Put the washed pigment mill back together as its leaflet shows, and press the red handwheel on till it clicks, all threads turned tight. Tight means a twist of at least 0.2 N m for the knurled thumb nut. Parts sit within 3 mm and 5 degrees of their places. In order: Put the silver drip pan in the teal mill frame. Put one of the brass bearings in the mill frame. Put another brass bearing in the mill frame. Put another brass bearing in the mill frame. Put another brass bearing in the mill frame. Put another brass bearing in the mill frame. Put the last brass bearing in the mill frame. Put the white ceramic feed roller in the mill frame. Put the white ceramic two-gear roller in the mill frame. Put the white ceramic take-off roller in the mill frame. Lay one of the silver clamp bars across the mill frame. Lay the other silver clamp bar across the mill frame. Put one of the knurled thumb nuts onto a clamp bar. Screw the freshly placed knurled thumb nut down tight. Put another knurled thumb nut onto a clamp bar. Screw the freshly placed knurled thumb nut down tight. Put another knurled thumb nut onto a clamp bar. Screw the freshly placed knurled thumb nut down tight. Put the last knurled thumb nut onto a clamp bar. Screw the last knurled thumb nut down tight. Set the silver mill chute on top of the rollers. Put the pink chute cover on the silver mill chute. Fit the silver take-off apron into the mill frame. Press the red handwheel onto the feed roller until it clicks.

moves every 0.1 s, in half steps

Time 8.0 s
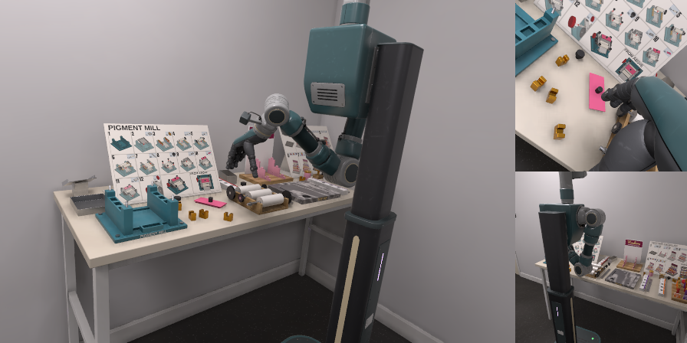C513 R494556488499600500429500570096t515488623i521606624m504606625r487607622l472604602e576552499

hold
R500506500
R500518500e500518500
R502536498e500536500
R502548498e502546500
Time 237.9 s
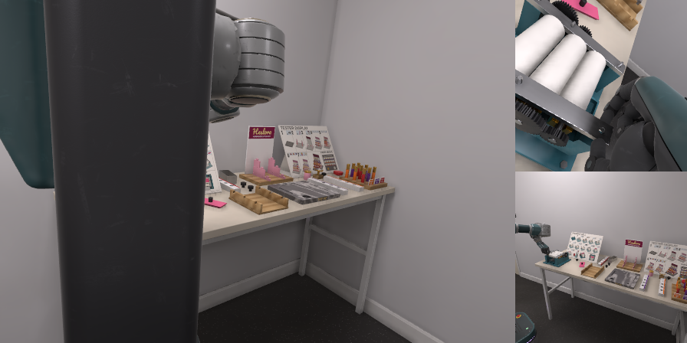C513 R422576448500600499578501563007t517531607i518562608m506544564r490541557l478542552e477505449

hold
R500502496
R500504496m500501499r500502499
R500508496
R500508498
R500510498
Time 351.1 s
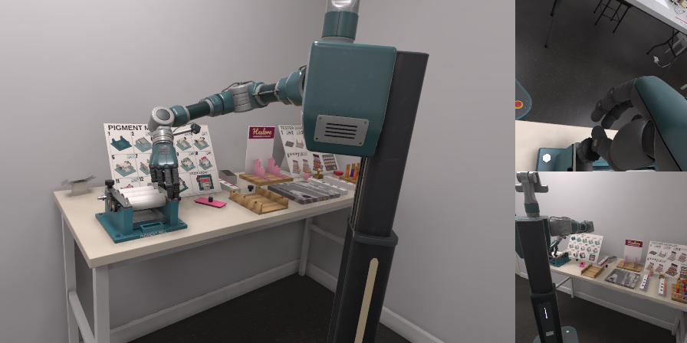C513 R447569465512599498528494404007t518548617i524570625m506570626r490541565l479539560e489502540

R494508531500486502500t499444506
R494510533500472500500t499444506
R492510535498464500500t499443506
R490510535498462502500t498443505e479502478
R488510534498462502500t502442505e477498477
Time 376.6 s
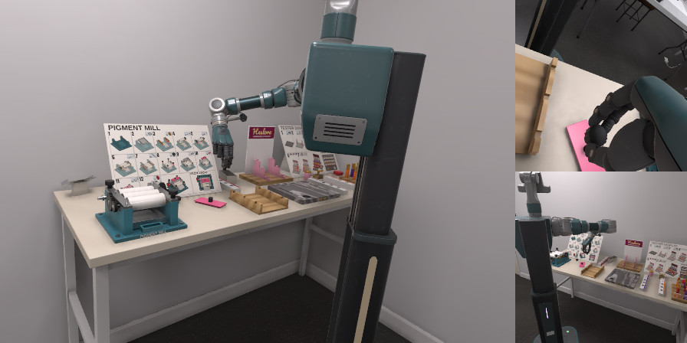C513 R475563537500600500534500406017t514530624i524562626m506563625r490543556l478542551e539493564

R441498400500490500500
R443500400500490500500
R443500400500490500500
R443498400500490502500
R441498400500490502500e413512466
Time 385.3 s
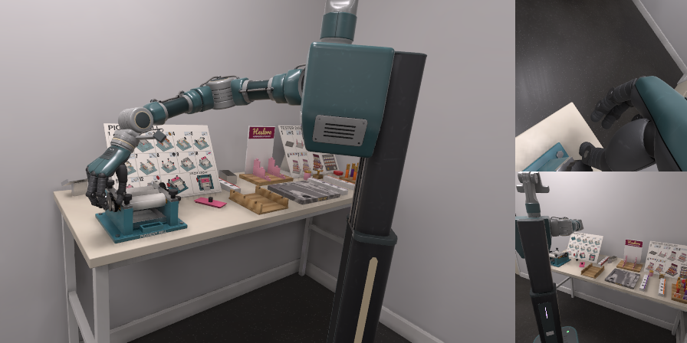C513 R414571439501600503458503409024t520530624i524569626m506569625r490540566l479539559e472500520

R528498547500486500500t494500500
R546500531500486500500t495492502
R548502498500488498500t500488503
R540502467500488498500t505488502
R515502446500488498500t509494501
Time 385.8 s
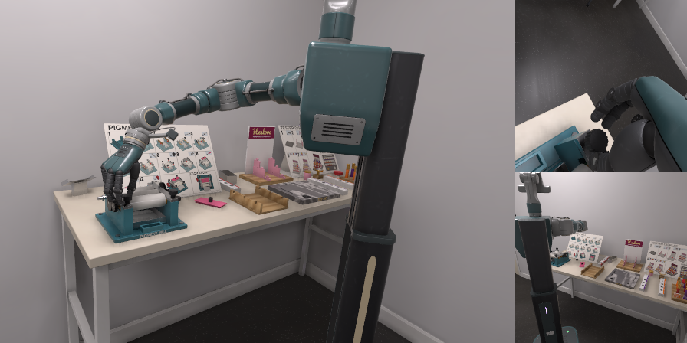C513 R421570445501600503468503405034t507520624i524569626m506569625r490540566l479539559e476501527

R492502438500488500500t510501500
R472502457500488500500t507510500
R462500485498488500500t500518499e484512468
R466498520498488502500t495517499
R486500548500488502500t492508499
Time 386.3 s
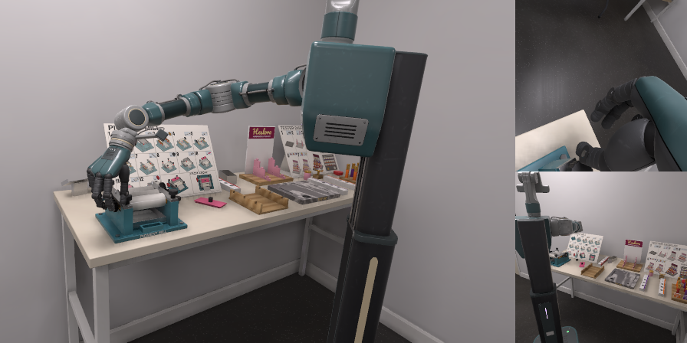C513 R416570438501600502478503402025t523529624i524569626m506569625r490540566l479539559e472503519

R515502553500488500500t490501499
R537502542500486498500t491492501
R548504512500486498500t496484504
R546504484502488498500t503480505
R533504456502488498500t509484504
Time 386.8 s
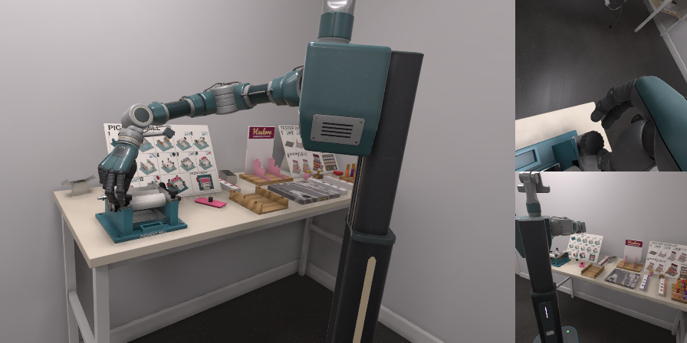C513 R421570445500600502489502401030t500524623i524569626m506569625r490540566l479539559e476504525

R511504440500488498500t515494502e474508455
R488504449500488498500t517505501e474508451
R474504471500488498500t517518501e478510456
R476502499498488500500t513528500
R487502524498488500500t506535499
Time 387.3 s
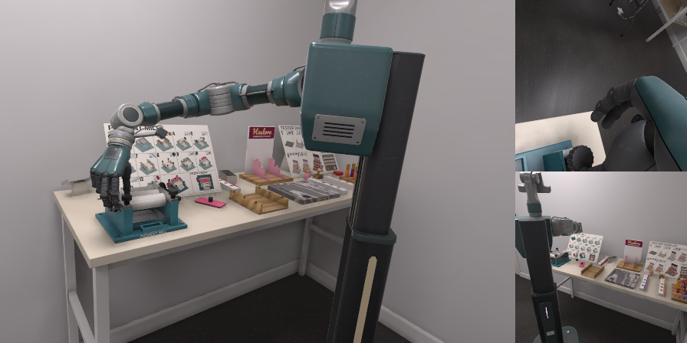C513 R418570440501600504498504400056t518498624i524569626m506569625r490540566l479539559e471505517

R510502535498488498500t504536497
R530500531498488498500t503530495
R545500506498488500500t503523495
R550500478500488498500
R536500449500488498500
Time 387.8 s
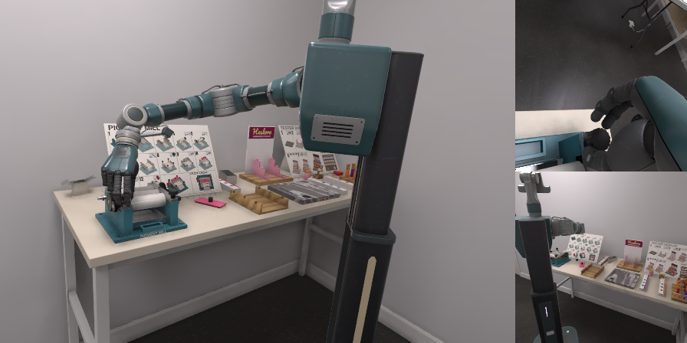C513 R423571446501600503509503400028t519526624i524569626m506569625r490540566l479539559e475506522

R512498436500488500500e477502459
R484500454500488500500t498503499e476498455
R469500482500488500500t495488503e481504458
R469500514500488500500t495485504e491508475
R480500537500488500500t496487503e499506494
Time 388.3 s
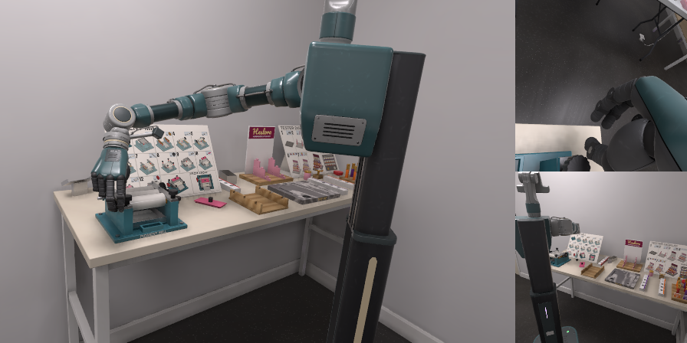C513 R420571437501600503520502402020t518535622i524569626m506569625r490540566l479539559e470507513

R498498547500490500500t498492501e506502513
R516500548500490500500t500490502e511502527
R520500534t503490502
R516500514
R506498499502500500500t503499500
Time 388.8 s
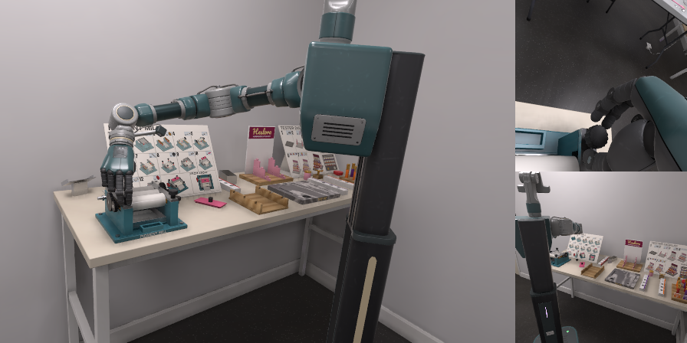C513 R421571447500600502527502404032t515522625i524569626m506569625r490540566l479539559e472507518

R501500494t500502500
R503500494
R519500490500496500500
R536500481500490500500t500502499
R536500463500488500500t501504499
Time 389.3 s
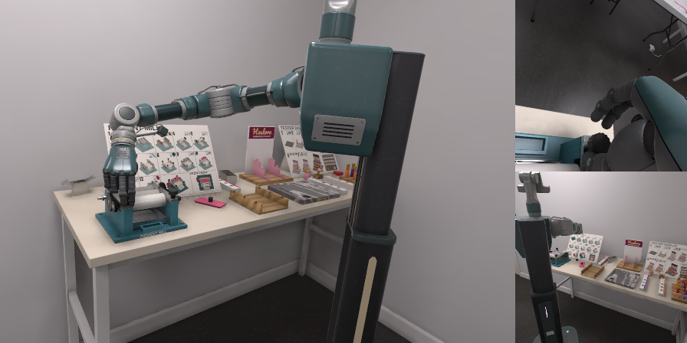C513 R423571446500600503530503405036t514518625i524569626m506569625r490540566l479539559e473507518

R522500447500488498500t501508499
R498500448498488498500t499511498
R473498465498488500500t495512498
R460500501500488500500t492506499e483496462
R466500532500486500500t495502500
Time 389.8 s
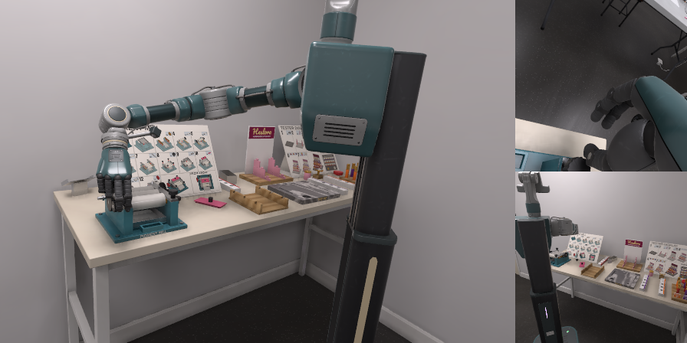C513 R423571437501600502539502408026t516528623i524569626m506569625r490540566l479539559e468508508

R488498548500488500500t499497501
R510498547500488500500t501494501
R533498526500488500500t504493501
R549498502500488500500t507495501
R547500472502488500500t509500501
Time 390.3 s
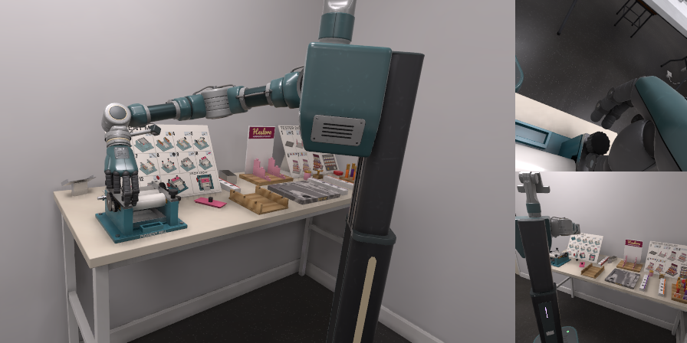C513 R424571447500600502549502413036t511518625i524569626m506569625r490540566l479539559e471508514

R532500450502488500500t507505500e489500473
R507500447500488498500t504508499e482500456
R483500460498488498500t498510499
R462502489500488500500t494507499
R456502518500488500500t492502500
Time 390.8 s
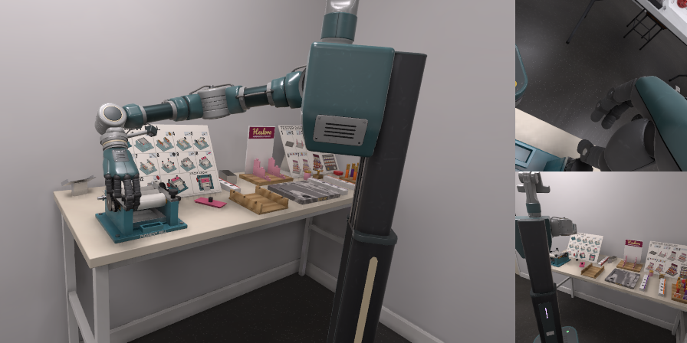C513 R424571438501600503558501419023t523531623i524569626m506569625r490540566l479539559e467508505

R471502542500488500500t490496501
R493502553500488500500t492490502
R502502548t496484503
R504502534t504492503i500497500m500498500
R506500513t507498501i500494499m500496500
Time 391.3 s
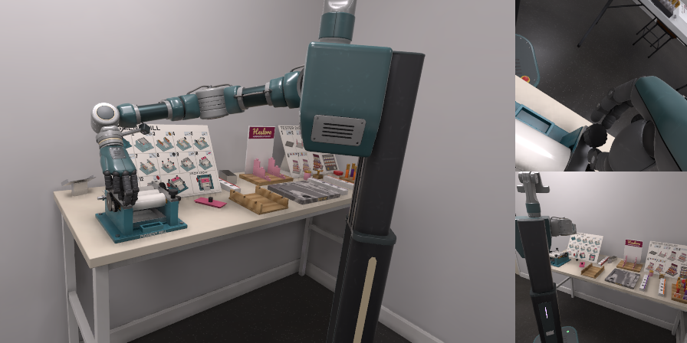C513 R420571448501600502564501423029t511525624i524569626m506569625r490540566l479539559e468508506

Ri500494499m500496500
Rt502500500i500494500m501500500
Rm500501500
Ri500499500m500502500
Rt501508499i499498499m500495499r500500499l500501500
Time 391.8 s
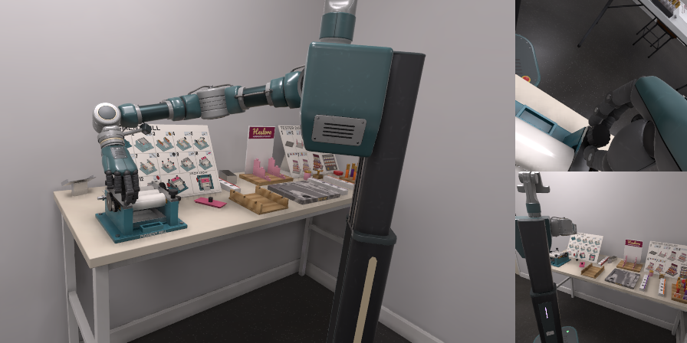C513 R421571448501600502564501423024t514526624i524562626m506568625r490540566l479539559e468508506

Rt502520494i498492497m500489496r500500497l500501498
Rt504530488i497486495m499484494l501500497
Rt502523492i498488496m499489496r500500497l501501497
R502498498500502500500i498487496m499488496r500500497l501501498
R501500496500528502500t502522492r500500497l501501498e509494527
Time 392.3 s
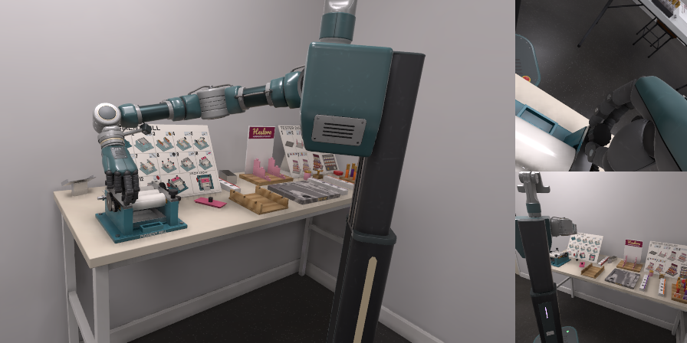C513 R421571448501600502564501423017t515531624i524561625m506564625r490541562l479540556e468508506

R501500496500558504500i498488496r500500497l500500498
R502500498500574504500t503527490i497487495m500487495r500500497l500500498
R501500496500576502500t504530487i497486494m500485493l500500498
R500500496500552502500t506533485i497485493m500483492r500501497l500501498
Rt508533485i498485494l500501498
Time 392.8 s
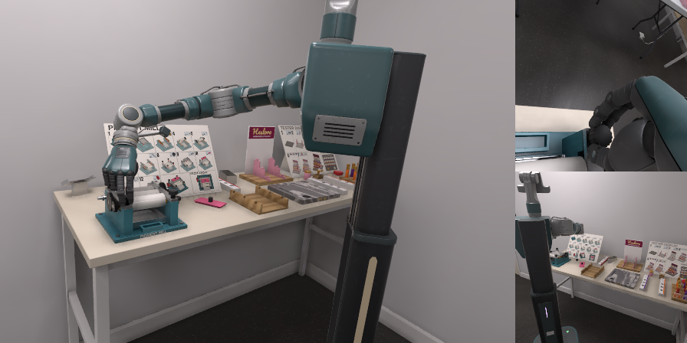C513 R421571448501600502518502402016t511531624i523559624m506564625r490540559l479540553e474507521

hold
Ri497487495m498482492r499501499l500501499
R500500496500504500500
R500500496500516502500
R500500496500528502500t510533485i497486494r500501499e508486519
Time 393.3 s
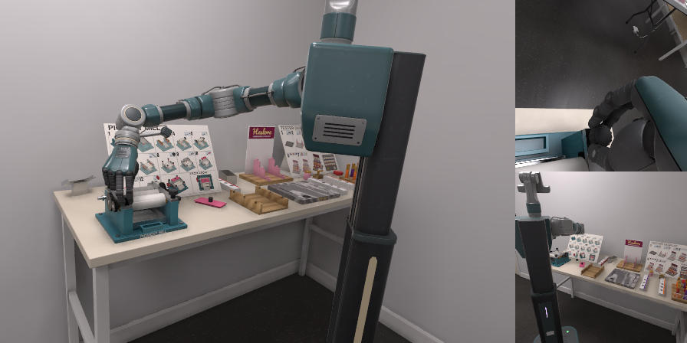C513 R421571448501600502510502401016t511531623i524559624m506564625r490542556l478542551e475507522

R500500496500522502500
hold
R500498496502504500500
hold
Rt512533485
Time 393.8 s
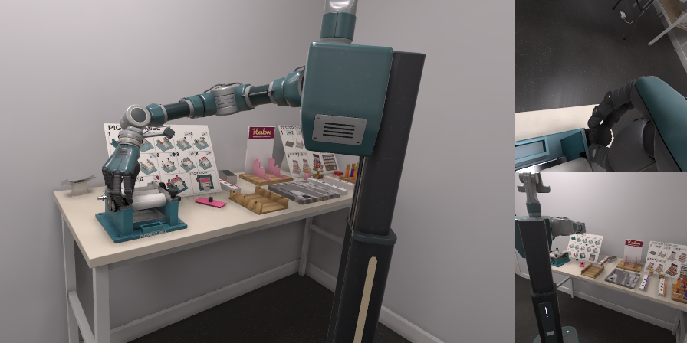C513 R421571448501600502500502400015t511531623i525559624m506564625r490543556l478542551e475505524

R500498496500502502500
R500500496500514502500
R500500496500526502500
R500498496500524502500
hold
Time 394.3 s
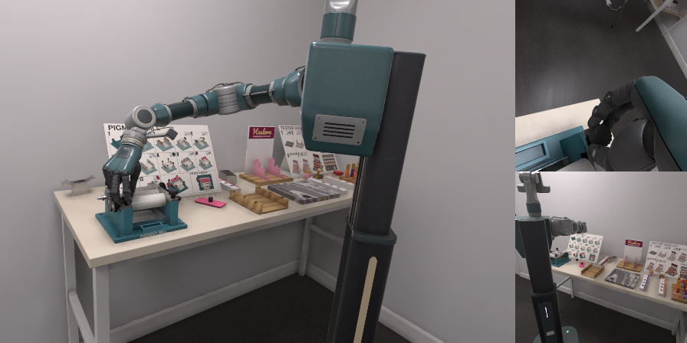C513 R421571448501600502487502401015t511531623i525558624m506564625r490543556l478542551e477504526

Rt513533485m499482491
hold
R500498496500504500500
R500500498502516500500t514533485i496486494m500483492
R500500496502528502500
R500498496502524502500
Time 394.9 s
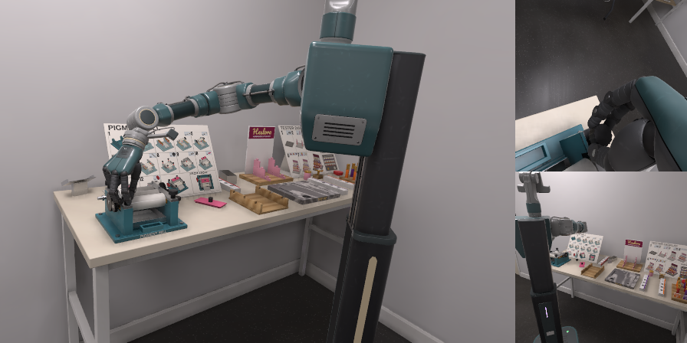C513 R421571448501600503478503403015t511531623i525558624m504564624r490543556l478542551e477503527

R500498498500512502500
hold
Rt515534484
R498500498500504500500
R498500498500516500500
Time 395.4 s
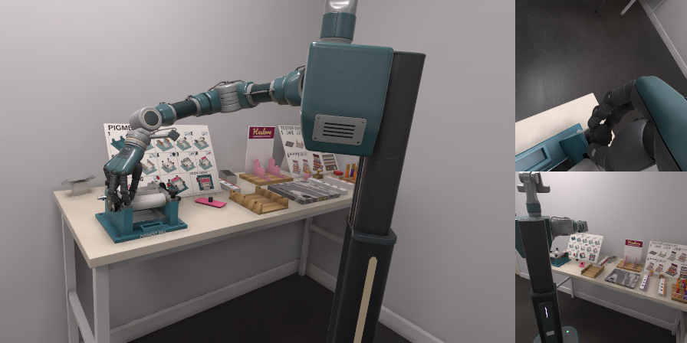C513 R421571448501600502473503404015t512531623i525558624m504564624r490543556l478542551e478502528

R498498498502528502500
R498498496502524502500
R498498498500514502500
hold
hold
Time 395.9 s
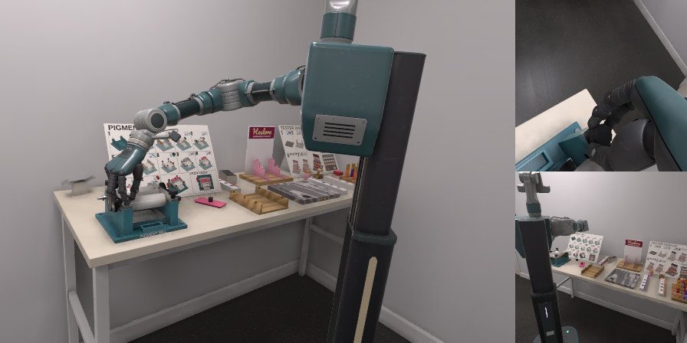C513 R421571448501600502460502408015t512531623i525558624m504564624r490543556l478542551e478501529

Rt512528489i497488496m501486494
Rt505511497i498495498m500494498
Rt500499500i500501500m499500500
Rt500499500m499501500
Rt501499500i500502500m500502500
Rt501499500i500502500m500503500
Rt500495500i500506500m500505500r500500501l500500501
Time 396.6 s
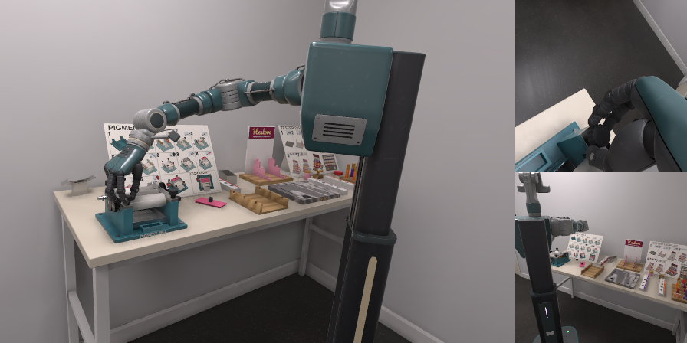C513 R421571448501600502459502409021t513527624i526562625m504566625r490543556l478542551e478500529

Rt501493500i500510500m501506500r500500503l501498503
R504500498t502495500i498509500m501504500r500499504l500499503
Rm502501500r500498507l501498505
Rt501500500i499501500m501500500l500499503
Rr500501503
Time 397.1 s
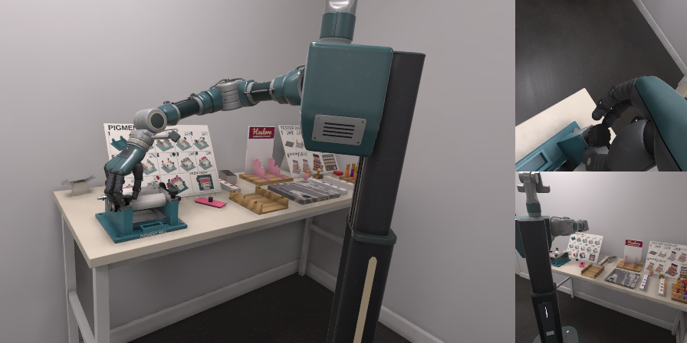C513 R421571448501600502459502409035t514522624i524572625m506571625r490540563l479540556e478500530

Ri500500501r500500502l500500502
Ri500500501r500500502
hold
R502498498l500500502
R502490498e498488500
R502478498
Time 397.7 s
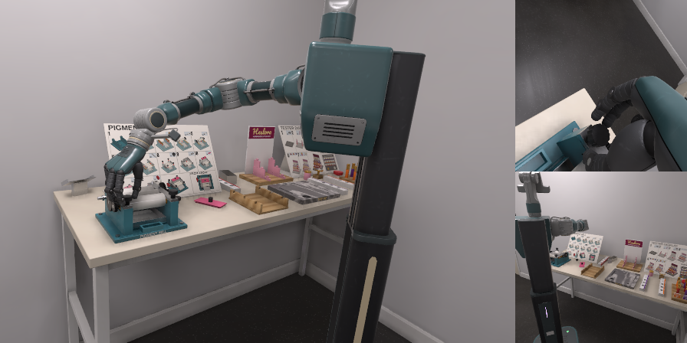C513 R421570448501600502459502409034t514522624i524571626m506571625r490541566l478539559e478499530

R502462500
R502452504
R506452517500504500500
R508456535500506500500
R514470561500510500500
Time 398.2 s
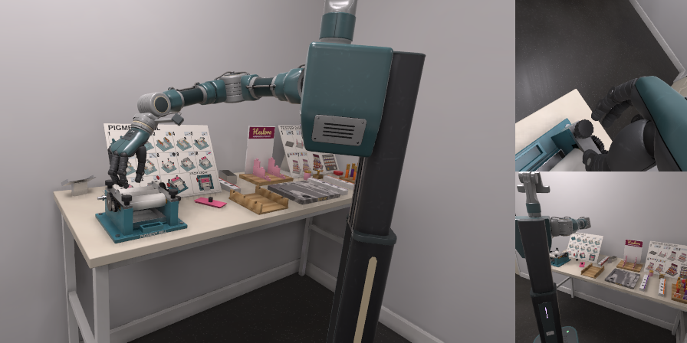C513 R422559453500600502456502410034t514522624i524571626m506571625r490541566l478540560e481494534

R518482580500514500500
R522492596500518500500e564490563
R523496602500518500500e570492560
R523498606500518500500e574494557
R525502606500518500500e575496551
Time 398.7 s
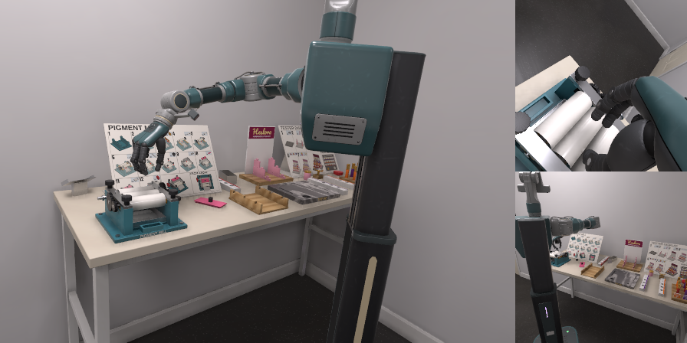C513 R427557477500600501444501417034t514522624i524571626m506571625r490541566l478540560e498491549

R523502606500518500500
R523496606500518500500
R525500606500520500500
R523500606500520500500
R523504602500518500500e563494522
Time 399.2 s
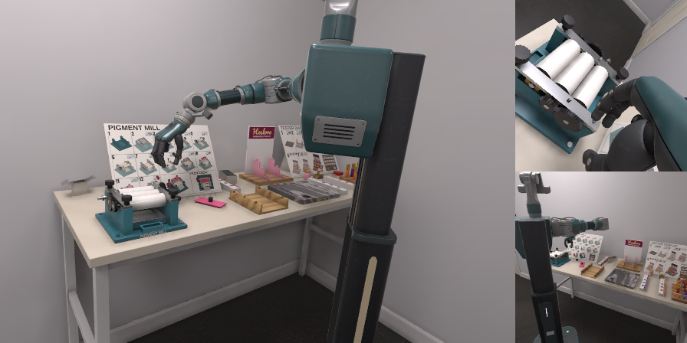C513 R433558505500600500431500428034t514522624i524571626m506571625r490541566l478540560e518492560

R522512592500516500500
R517528572500512500500
R513548553500510500500
R508568529
R505584511
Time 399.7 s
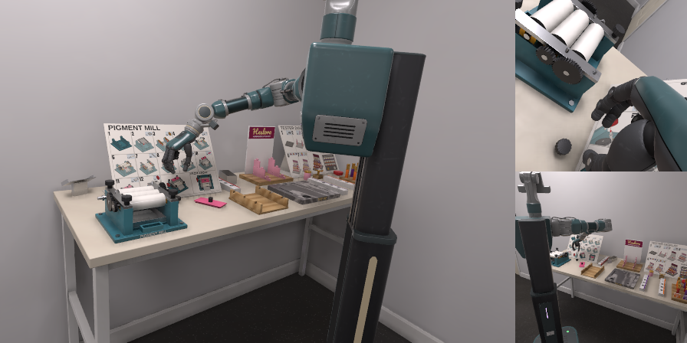C513 R436570523500600500424500435034t514522624i524571626m506571625r490541566l478540560e527493562

R504588500
R504582498
R504564498
R504548498
R502526498
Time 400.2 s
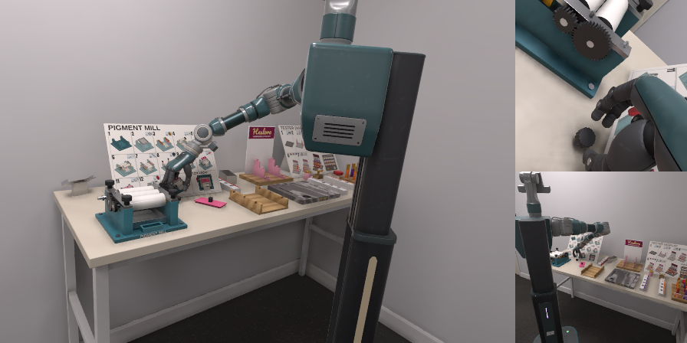C513 R436587523500600500424500435034t514522624i524571626m506571625r490541566l478540560e522500560

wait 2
R501496496
hold
R500500496
R497502494e490496497
R497510494
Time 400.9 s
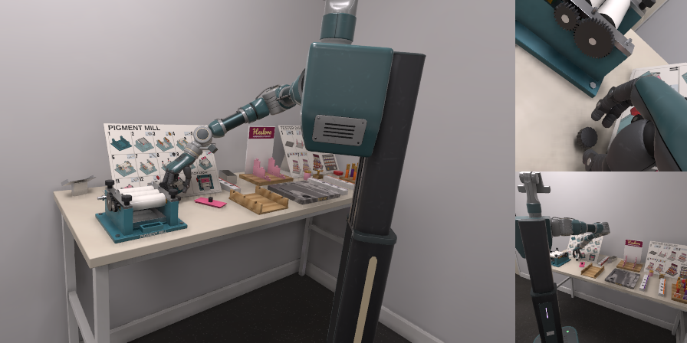C513 R436588523500600500424500436034t514522624i524571626m506571625r490541566l478540560e521500560

R499516494
R504522498
R504520498
R504516498
R501510496
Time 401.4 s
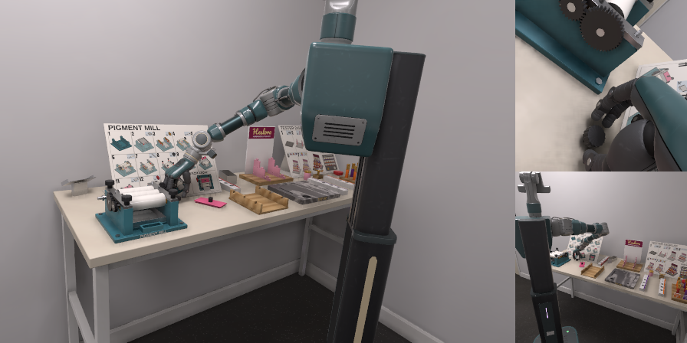C513 R436593523500600500424500436034t514522624i524571626m506571625r490541566l478540560e519502559

hold
hold
Rt501502501i500497500m500499501
Rt501504501i500494500m500496501
Rt501505500i500494500
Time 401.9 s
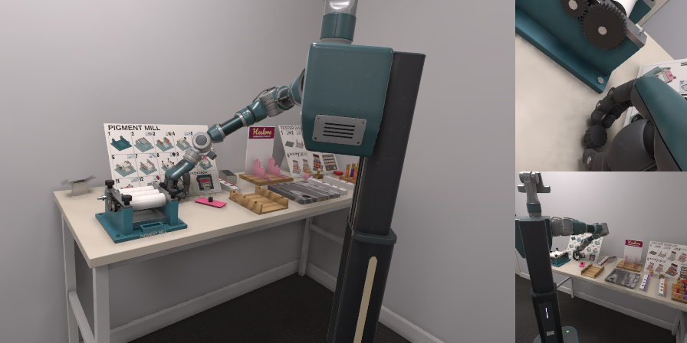C513 R435594522500600500424500436031t515523625i524569626m506570626r490541566l478540560e519502559

Rt500506500i500494500m500494500
Rt500506500i500494500m500494500
Ri500494500m500494500
Rt500500499i500498500
Rt500507498i499496499m500497498
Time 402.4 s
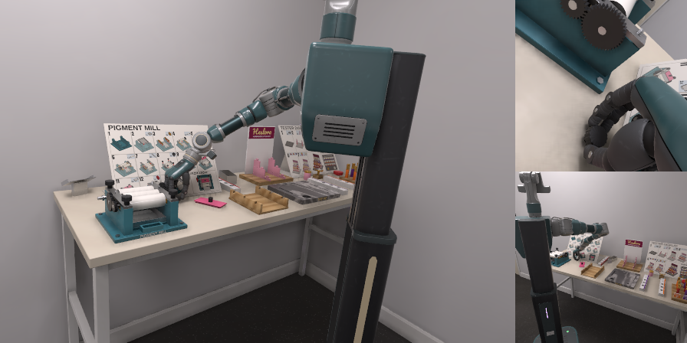C513 R435594522500600500424500436020t515527625i524562626m506563626r490541566l478540560e519502559

Rt501515496i498494498m500495497r500500497l501500498
Rt502520494i498492497m500493496
Rr500500497l501501497
Ri499490497m500491497r500500497
Rl501500498
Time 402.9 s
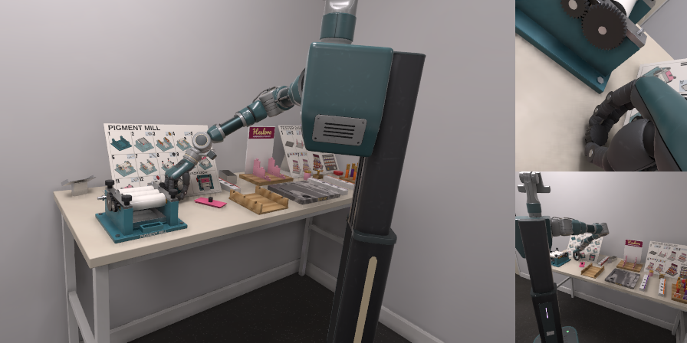C513 R435594522500600500424500436018t515530624i524562626m506563625r490541562l479540557e519502559

Rt501517495r500500497l500500498
hold
Rr500501497l500500498
R502486498
R502468498r500501497l500501498
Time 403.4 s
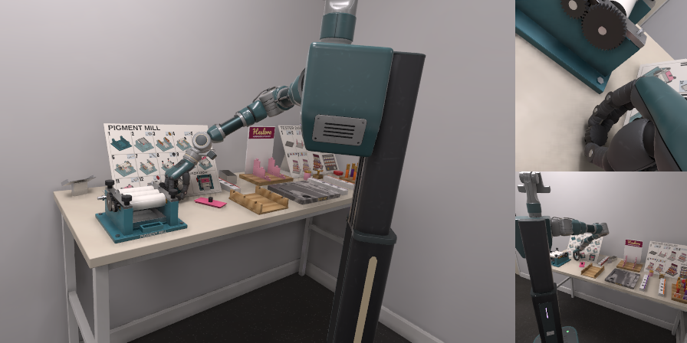C513 R435593522500600500424500435018t515530624i525562626m506563626r490541558l479540554e519502559

R502446498
R502432498
R500420496r499501499l500501498
R497416492
R490426481
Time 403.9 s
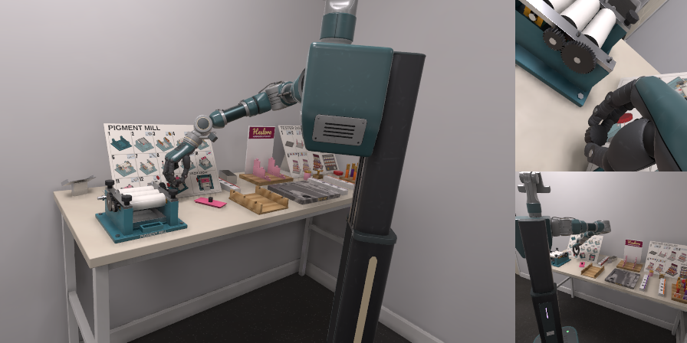C513 R435576522500600500424500435018t515530624i525561626m506563626r490542556l478542551e524496561

R482442468e486480498
R469462447
R457478433
R454492425
R457496429
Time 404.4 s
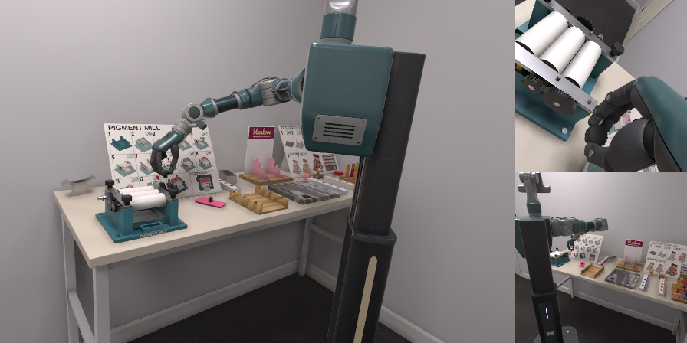C513 R427567509500600500424500435017t515530624i525561626m507563626r490543556l478542551e514494558

R466498440
R474498455
R487498475
hold
R504498498
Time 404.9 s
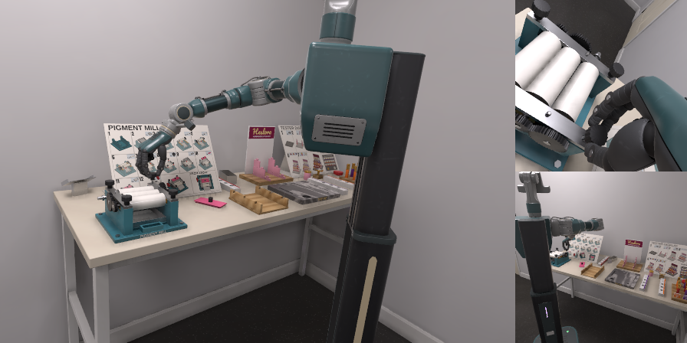C513 R421567500500600500424500435017t515530624i525561626m506563626r490543556l478542551e506494554

hold
hold
R500500496499500504500
R500500496495500505500
R501502496
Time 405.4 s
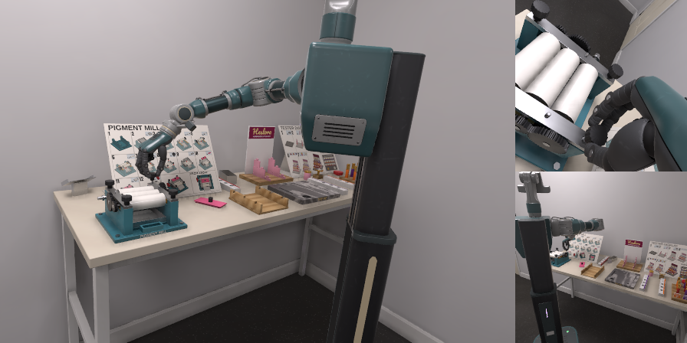C513 R420567499498600498424498435017t515530624i525561626m507563626r490543556l478542551e506495554

R504504498498500502500
R501506496
R502506498
R502506498
R502508498
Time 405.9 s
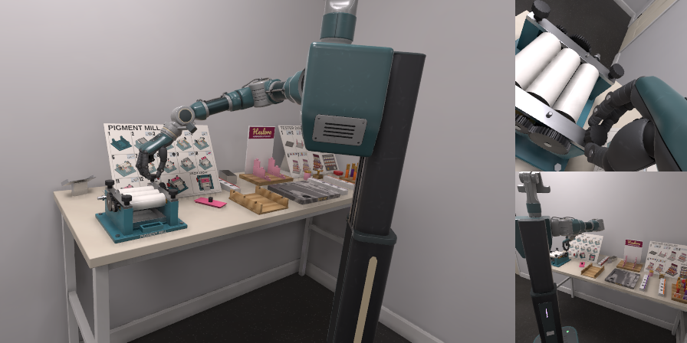C513 R420568499497600497424496435017t515530624i525561626m507563626r490543556l478542551e507496554

R502506498e494498497
R502506498500504500500
R502506498500522498500
R502506498500544498500
R502506498500556498500e508516503
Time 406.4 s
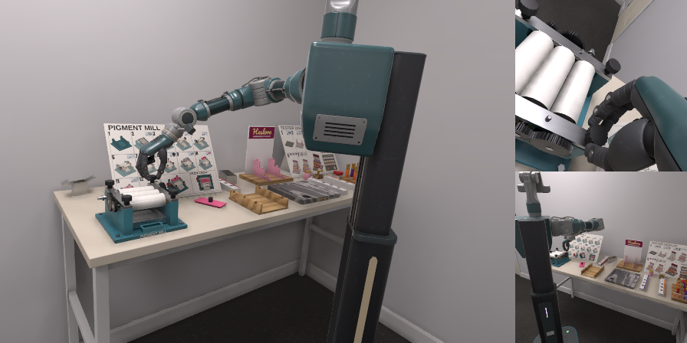C513 R420569499498600497418497443017t515529624i525561626m507563626r490543556l478542551e506494554

R503506496500566498500e514546502
R502506498500576498500t503518495r500501500e510560497
R502504498500584500500
R502504498500586500500
R502504498498584500500
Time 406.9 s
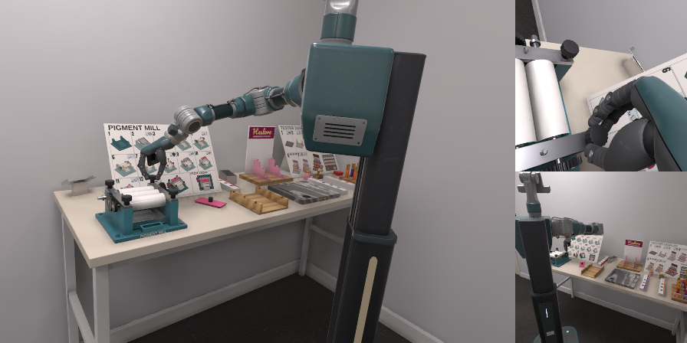C513 R420569499498600497400498503017t515529624i524561626m507563626r490543556l478542551e506505553

R502504498498580498500
R501502496500574498500e455520465
R501502496500570498500
R501502496500554498500
R503502496502530500500
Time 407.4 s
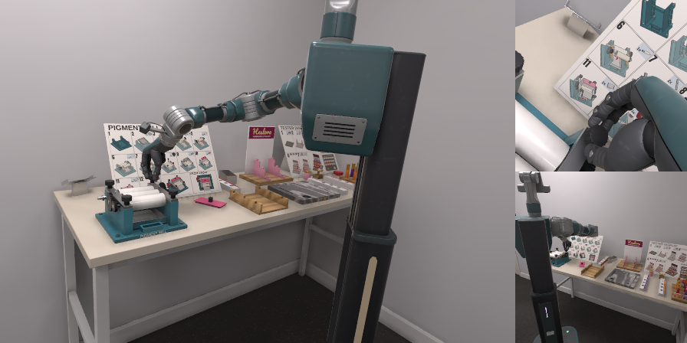C513 R420569499497600497425500566017t514529624i524561626m507563626r490543556l478542551e496510545

R503502496502510500500
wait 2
Rt502510497i499495498m500495498
Rt500501500i500499500m500499500
Rt500499500i500501500m500501500
Rt500498500i500501500m500501500
Rt500498500i500502500m500502500
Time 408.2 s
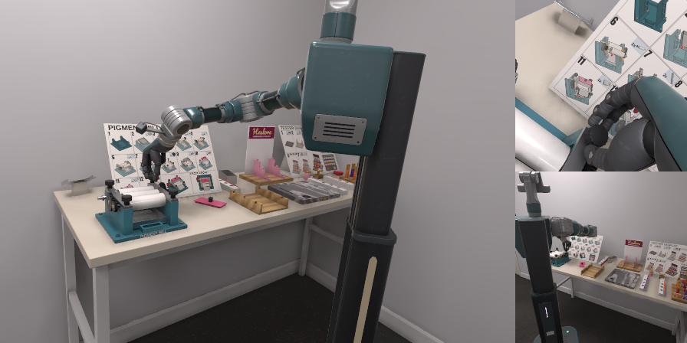C513 R420569499497600498428500569021t514528625i525562626m507564626r490543556l478542551e495511544

Rt500497500i500502500m500502500
Rt500496500i499508499m500505499r500499502l500499501
Rt500498500i499506499m500505499r500498506l501498505
Rr500499504l500498504
Rt501500500m500501500r500498506l501498504
